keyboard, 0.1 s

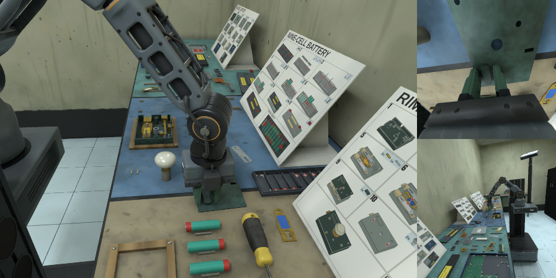R 11 405 451, -1 100 8, 98 -1 19, 27. Base. Camera 1225, 2 51 86, 100 -4 0

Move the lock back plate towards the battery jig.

> x27
